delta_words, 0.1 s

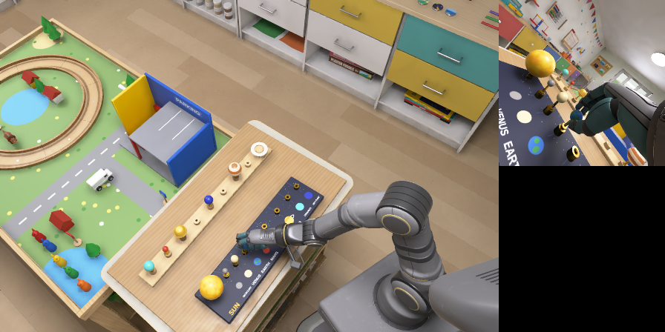R -52 1123 432, -48 88 5, -87 -48 13, 21, tips 13 22 104, 18 56 105, 3 56 105. Base. Camera 1970, -3 85 53, 100 4 0

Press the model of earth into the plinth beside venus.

R right 13 up 6 near 3 open 4t500499500i500503500m500502500 B500500500
